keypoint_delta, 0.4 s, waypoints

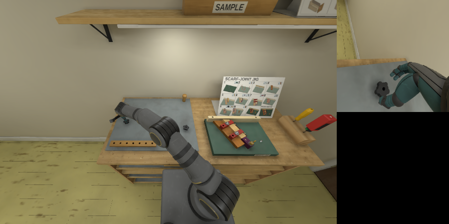R -305 625 489, 0 100 -1, -49 0 87, 54, tips 13 6 104, 20 72 105, 5 72 105. Base. Head 0 49. Camera 1544, 0 75 66, 100 0 0

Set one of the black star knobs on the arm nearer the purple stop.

R499522496496501510504500494t500506500i500495500m500495500 B500500500
